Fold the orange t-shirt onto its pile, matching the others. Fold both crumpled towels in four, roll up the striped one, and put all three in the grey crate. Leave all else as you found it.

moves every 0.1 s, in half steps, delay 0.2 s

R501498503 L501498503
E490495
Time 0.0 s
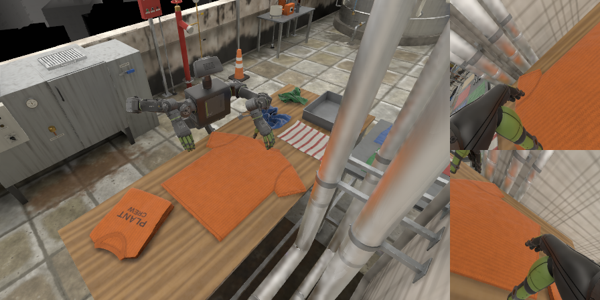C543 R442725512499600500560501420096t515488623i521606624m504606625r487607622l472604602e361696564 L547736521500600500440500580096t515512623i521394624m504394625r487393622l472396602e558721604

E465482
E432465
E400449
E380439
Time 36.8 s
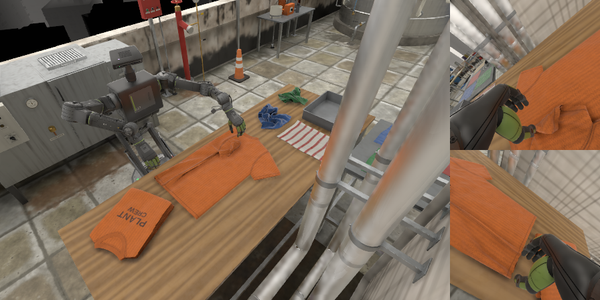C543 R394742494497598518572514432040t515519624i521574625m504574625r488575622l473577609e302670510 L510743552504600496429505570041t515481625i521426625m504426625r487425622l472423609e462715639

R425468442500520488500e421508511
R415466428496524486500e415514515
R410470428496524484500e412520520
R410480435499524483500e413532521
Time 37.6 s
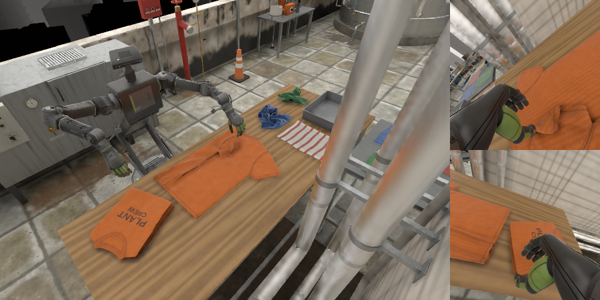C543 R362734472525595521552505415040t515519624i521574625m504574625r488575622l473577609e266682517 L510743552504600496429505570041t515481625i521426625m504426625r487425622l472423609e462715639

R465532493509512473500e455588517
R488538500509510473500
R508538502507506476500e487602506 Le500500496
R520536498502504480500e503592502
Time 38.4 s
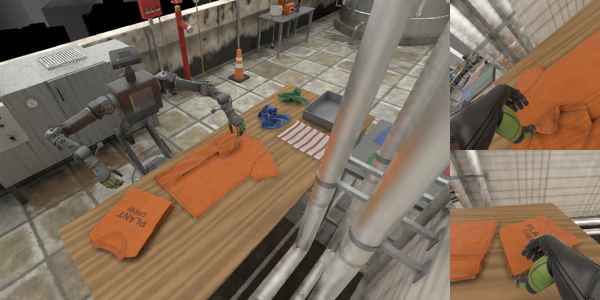C543 R357746467558578523540497408040t515519624i521574625m504574625r488575622l473577609e257718521 L510743552504600497429505570041t515481625i521426625m504426625r487425622l472423609e462715639

R610500523490488485500e573564478
R621486535489486487500e584552476
R629472546485484486500e591540475
R631460554482482487500e596526475
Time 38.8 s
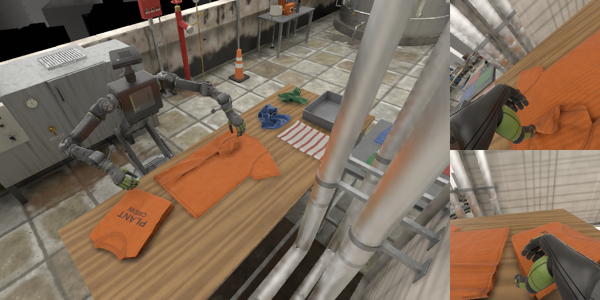C543 R381749470567571523545486412040t515519624i521574625m504574625r488575622l473577609e275737516 L510743552504600497429505570041t515481625i521426625m504426625r487425622l472423609e462715639

R627452561480480491500e599512475
R607458559481480500500e591496475
R569478545483486520500e573480478
R529498526484490535500e553464478
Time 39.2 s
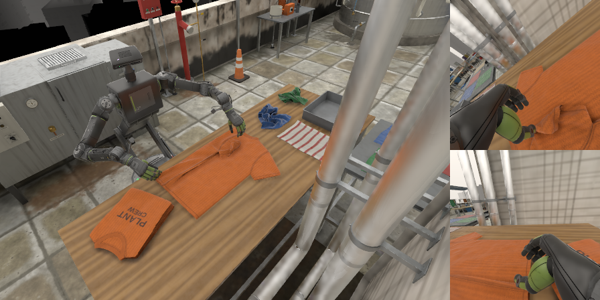C543 R406741480569568523554473421040t515519624i521574625m504574625r488575622l473577609e291740512 L510743552504600497429505570041t515481625i521426625m504426625r487425622l472423609e462715639

R502508513484494542500e540458480
R490508506485496545500e536458482
R485500502485498540500e532458484
R480496498486500538500e529458487
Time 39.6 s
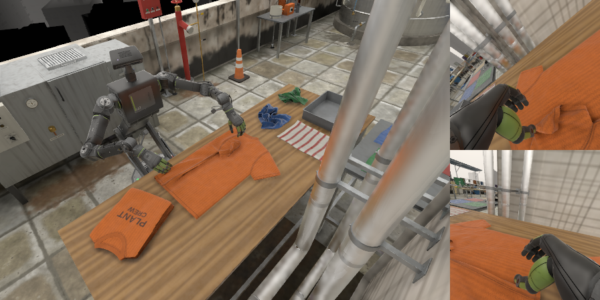C543 R414741486546587518568479429040t515519624i521574625m504574625r488575622l473577609e305731506 L510743552504600496429505570041t515481625i521426625m504426625r487425622l472423609e462715639

R477490496487500534500e525460489
R477488496489502531500e521464492
R477488496488502528500e520468493
R479486497490502524500e515472495
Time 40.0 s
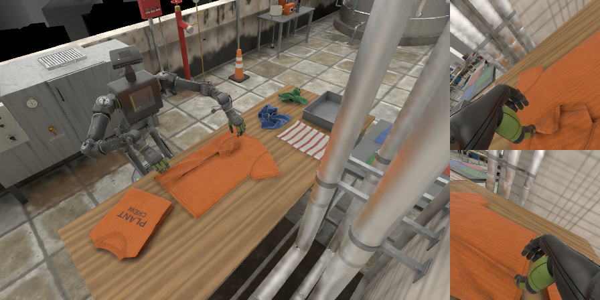C543 R409741485521597509572491431040t515519624i521574625m504574625r488575622l473577609e310723504 L510743552504600496429505570041t515481625i521426625m504426625r487425622l472423609e462715639

R481486496493502519500
R483488497494502515500
R488490497494502510500
R493494500
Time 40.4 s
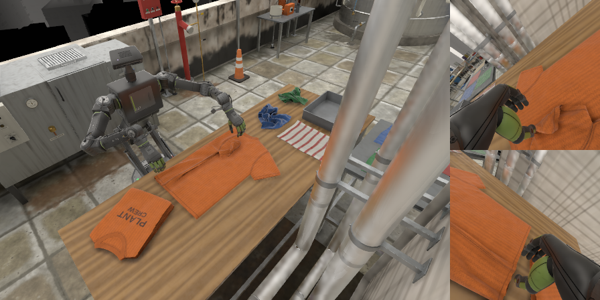C543 R404739484504600502571499430040t515519624i521574625m504574625r488575622l473577609e313718503 L510743552504600496429505570041t515481625i521426625m504426625r487425622l472423609e462715639

R496496502499500502500
R497498501
R499498502
hold
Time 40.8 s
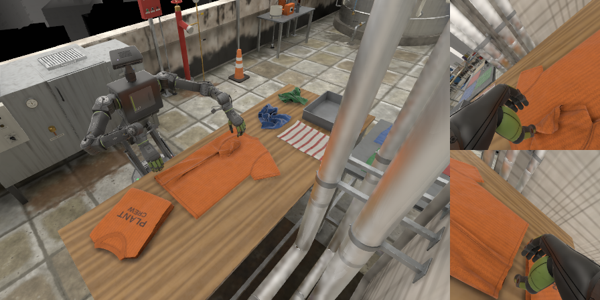C543 R403738483500600500571500429040t515519624i521574625m504574625r488575622l473577609e313717503 L510743552504600496429505570041t515481625i521426625m504426625r487425622l472423609e462715639

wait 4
R498498503
hold
R499498502
hold
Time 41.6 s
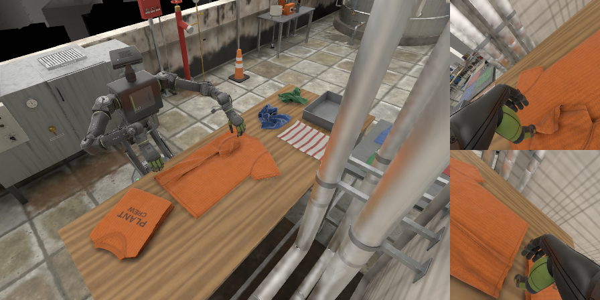C543 R403738483500600500571500429040t515519624i521574625m504574625r488575622l473577609e313717503 L510743552504600496429505570041t515481625i521426625m504426625r487425622l472423609e462715639

B501500500
B506500500
B514501500
B523501500
B531501500
